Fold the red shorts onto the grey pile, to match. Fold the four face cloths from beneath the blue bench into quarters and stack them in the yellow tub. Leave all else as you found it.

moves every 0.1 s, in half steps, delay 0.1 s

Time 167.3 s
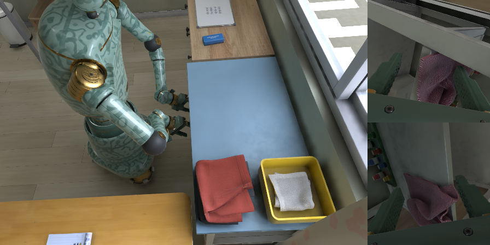C557 R497781425572569507431572493072e465700363 L502802479582558504558418503072e448720528

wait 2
L498500500500500500492
hold
L498500500500500500492
L500498500
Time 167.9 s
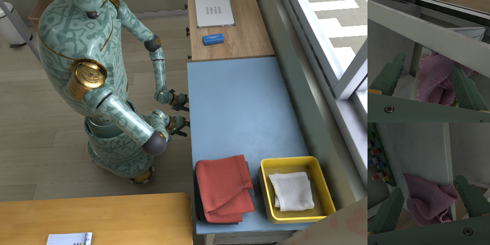C557 R497781425571570507431572493072e465700363 L502802479582557504557418503064e448720528

L500498500500500500492
hold
L500500500500500500492
hold
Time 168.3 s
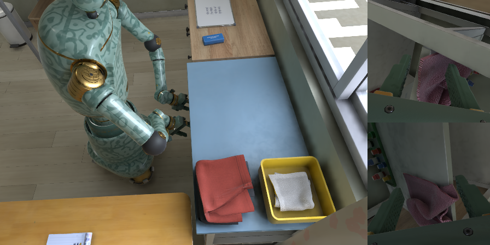C557 R497781425571570507431572493072e465700363 L502802479582558504557418503049e448720528

L500500498500500500492
hold
L498498500500500500492
hold
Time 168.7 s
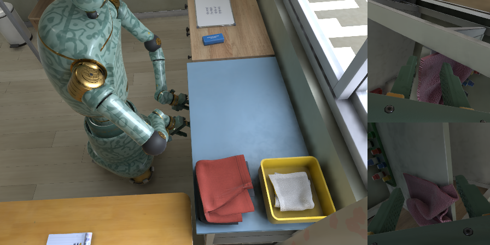C557 R497781425571570507431572493072e465700363 L502802479582558504557418503033e448720527

L500498500500500500492
L500500500
R500500500 L500500500500500500493
hold
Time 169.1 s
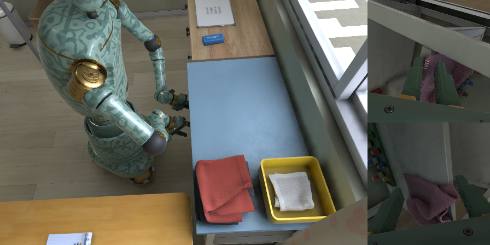C557 R497781425571570507431572493072e465700363 L502802479582558504558418503017e448720528

L500498500500500500496
hold
L498500500500500500497
hold
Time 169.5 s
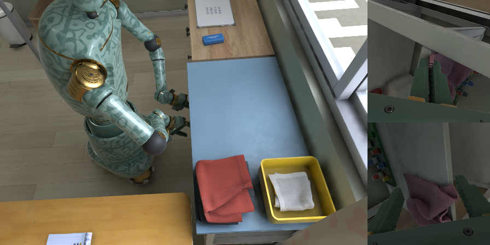C557 R497781425571570507431572493072e465700363 L502802479582558504558418503004e448720528

hold
hold
hold
L500500500
L500500500500500500500
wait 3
L488486499
L478474499500502502500
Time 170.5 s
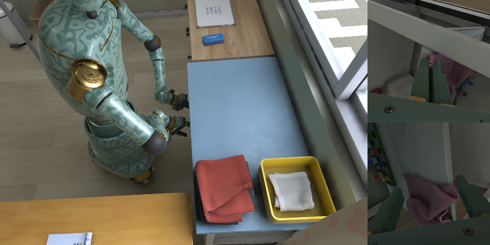C557 R497781425571570507431572493072e465700363 L502802479582557504557418503003e447720528

L474466501500504502500
L476464501500504502500
L478456503500506504500e509484539
L478446505501508508500
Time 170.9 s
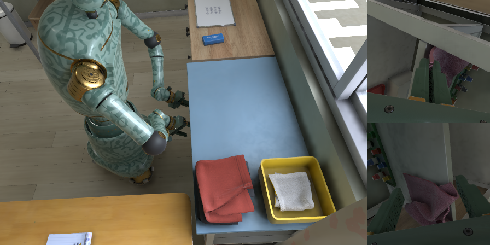C557 R497781425571570507431572493072e465700363 L497796479581559502559419502003e447719534

L478440505501510510500
L480438504501510508500
L481440506501510508500
L481440506501512508500e513470543
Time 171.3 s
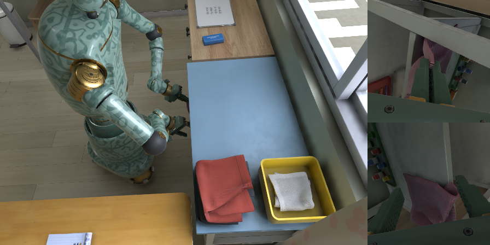C557 R497781425571570507431572493072e465700363 L492784480577564498564423498003e449714544

L479440507501512510500e515468538
L480444504501510510500e510470533
L488464503e504482520
L494486501500502502500
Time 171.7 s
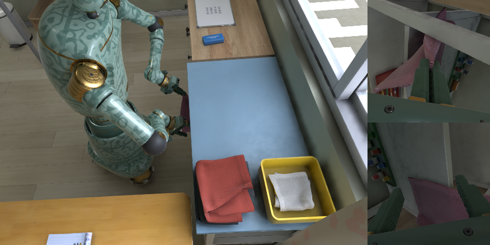C557 R497781425571570507431572493072e465700363 L488772481572569492569428492003e451708552

hold
hold
hold
hold
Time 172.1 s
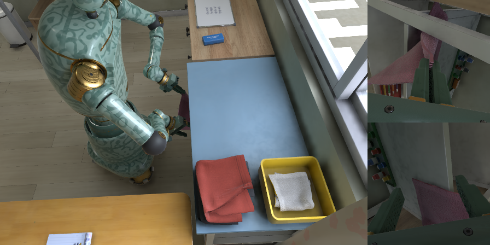C557 R497781425571570507431572493072e465700363 L487770481571570492569428492003e451707553

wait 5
R480508498501490494492
R459516497504480485500
R447520496506474483500
R447520498506472483500e461524479 L500498500
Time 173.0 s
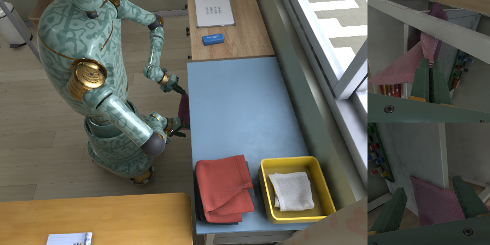C557 R493783425574566513435575489064e463702362 L487770481571570492569428492003e451707553

R447520498504472483500e455526475
R445520497504474483500e453524478
R447520496504474483500e455522481
R450522500506472483500e458522487
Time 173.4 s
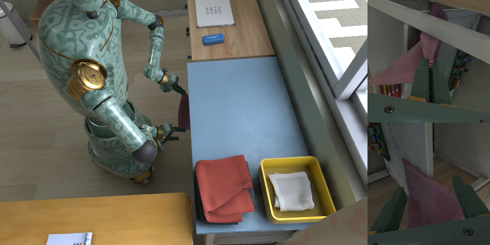C557 R482787424577556529447583481064e454707357 L488770481571570492569428492003e451707553

R465528512508474485500e466524500
R483534524512474484500e476528519
R494536533512474484500e484532534
R494538533512474484500e483534538
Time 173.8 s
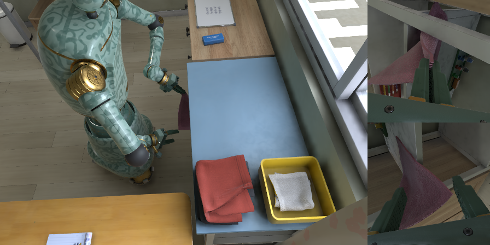C557 R475793426576545546461589477064e447712358 L488770481571570492569428492003e451707553

R494538533512476484500e479536543
R492538531512476486500
R492538533510476485500
R494536531510476487500
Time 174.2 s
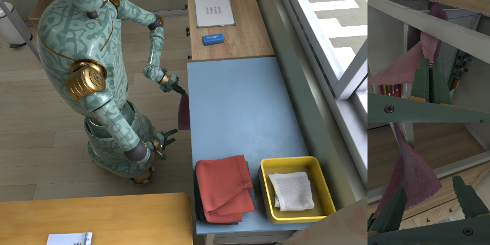C557 R474802433571531563476595480064e443720367 L487770481571570492569428492003e451708553

R496522521507484491500
hold
hold
hold
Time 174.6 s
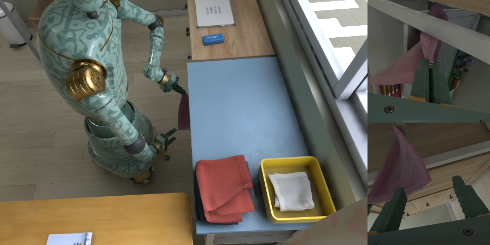C557 R473807437565523572484597483064e439725377 L488770481571570492569428492003e451708553

R507500509
R517502522
R522502530
R522502530
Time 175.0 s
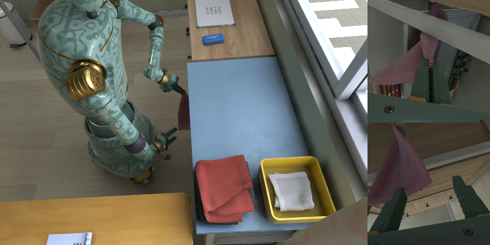C557 R474807439565524572484597482064e440725378 L488770481571570492569428492003e451708553

R522502528
R522502528
R522502528
R519502526
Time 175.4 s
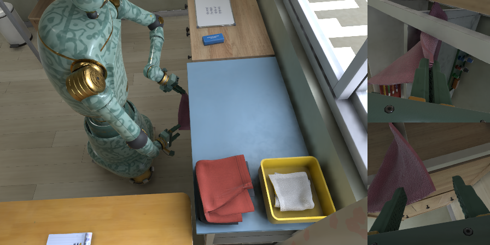C557 R479808445565524572484597483064e441726384 L488770481571570492569428492003e451708553

R510500517
R505500505
hold
hold
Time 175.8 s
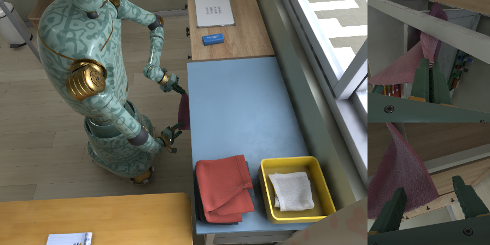C557 R481808449565524572484597482064e441726387 L488770481571570492569428492003e451708553

R498498500500500500492
hold
hold
R500500500500500500492
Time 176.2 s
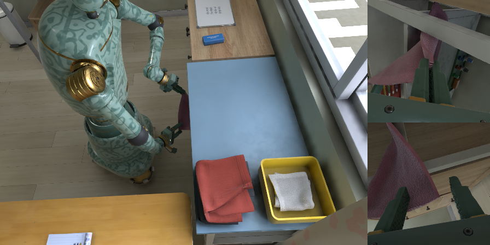C557 R481808449565524572484597482056e441726387 L488770481571570492569428492003e451708553

hold
R500500500500500500492
hold
R500498500500500500492
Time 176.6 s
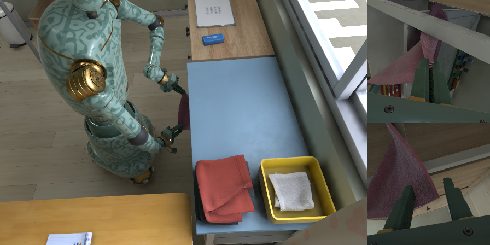C557 R482808449565524572484597482040e441726387 L488770481571570492569428492003e451708553

hold
R500498500500500500492
R498500500
R498500500500500500492
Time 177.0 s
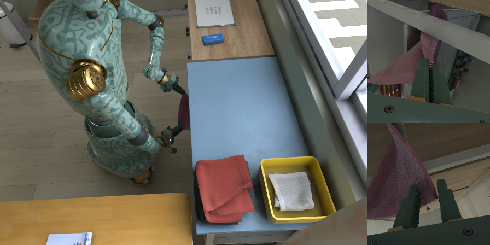C557 R482808449565524572484597482024e441726387 L488770481571570492569428492003e451708553

hold
R500498500500500500493
hold
R500500500500500500497
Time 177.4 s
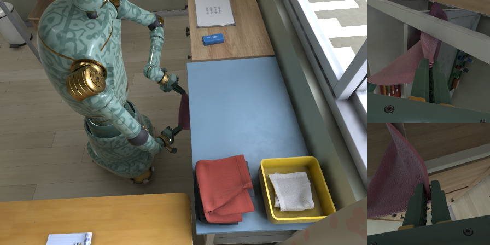C557 R481808449565524572484597482008e441726387 L488770481571570492569428492003e451708553

hold
R500500500500500500497
R500498500
hold
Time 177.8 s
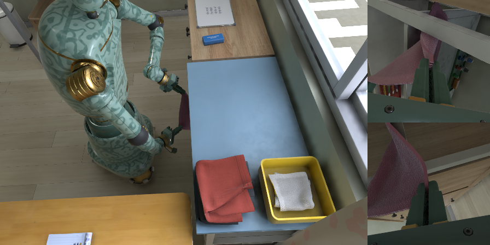C557 R481808449565524572484597482003e441726387 L488770481571570492569428492003e451708553

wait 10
R498500498
hold
hold
R500500500
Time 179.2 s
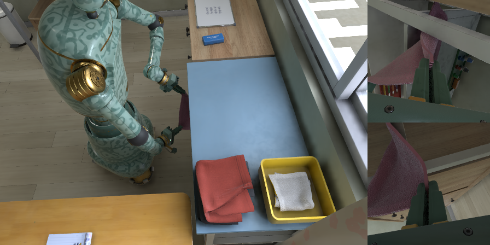C557 R481808448565524572484597482003e441726387 L488770481571570492569428492003e451708553

hold
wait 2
R504482485495506505500
R509462471491512509500
R512450462489514511500
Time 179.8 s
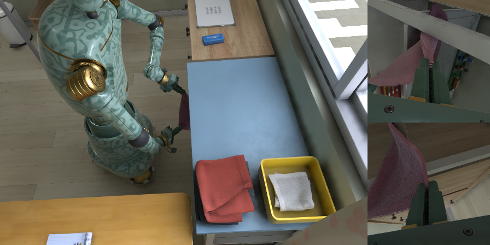C557 R482806447567527569481596480003e443725384 L488770481571570492569428492003e451708553

R510448465489514511500e533454425
R510448467489514511500e528454434
R510448467490514513500
R511444472496516517500 L500496498498498500500
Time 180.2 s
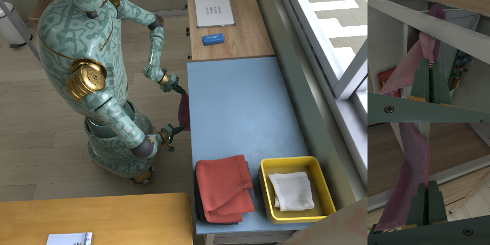C557 R484795440570538560471592475003e450716368 L488770481571570492569428492003e451707553

R513440476505518522500 L500492498496496499500
R513436478507520523500 L500492498494494497500
R513436478507520523500e513452454 L500492500494494497500
R514436480509520525500e513452460 L500492498494496497500
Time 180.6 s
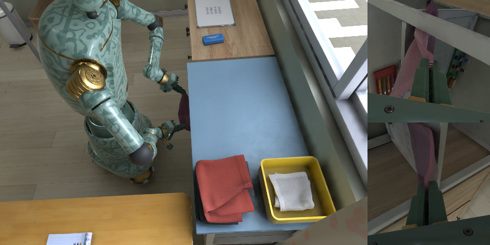C557 R487782434571548551454587481003e452707356 L488769481573568492568427496003e451708553

R512438480509518525500e509452461 L500492498494496497500
R511436478509518525500e507452461 L500492498494494497500
R511436478507518523500 L500488498496494499500
R506438483503514526500 L495470495497496508500
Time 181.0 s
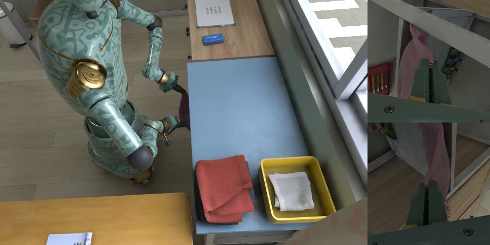C557 R489769430567558546437578494003e454696347 L488767480574566491567425502003e450709553

R498440486499506526500 L491450491498500520500
R492440487499502528500 L489440489497500527500
R490442487499500528500e515430476 L489438489497500529500e524476501
R490440487499500528500 L489438489499500528500
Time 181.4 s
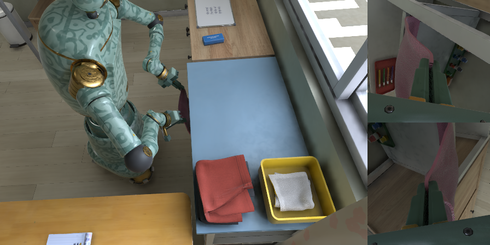C557 R489756427557570543424565497003e456685341 L486757478565576491576436504003e451707555

R492440487499500528500 L491438489499500528500
R495440489499502526500 L495440489499500524500
R501440488499502522500 L501440488499500522500
R503440488499500522500 L501440488499500522500
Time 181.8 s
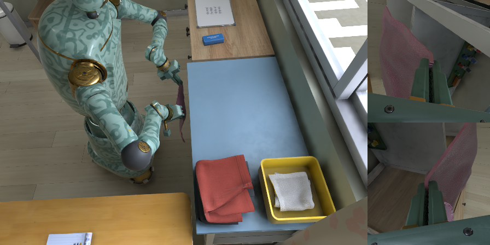C557 R487744425543579543413549496003e458671336 L485745476550586490587451504003e456702554

R504440487499500522500e503428494 L501440488501500522500
R505440489498500520500e499434492 L501440488500500520500
R505438489498500520500e491450491 L503440488500500520500
R504438487500500516500 L503438488500500516500
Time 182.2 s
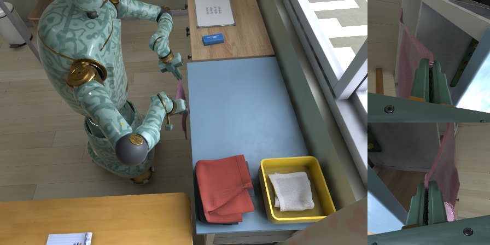C557 R488731422531585542407537496003e458657334 L486732474537592490593464505003e464695550

R504436487499500512500 L503436488499500512500
R505436489499502508500 L503436488499500508500
R505434491499502508500 L505436489499502508500
R505436489501500508500 L505436489499502508500
